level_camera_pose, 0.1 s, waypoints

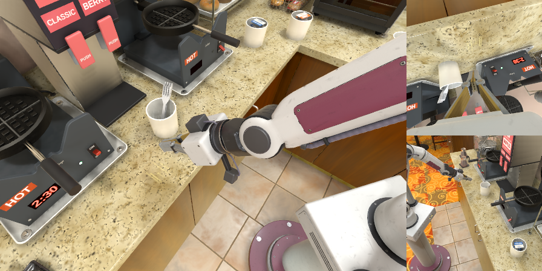R -92 455 284, -70 65 31, -51 -15 -85, 0. Camera 1451, 0 82 57, 100 0 0
R477614321430565531449485415000

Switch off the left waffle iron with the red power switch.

R458611314421551535456493411000
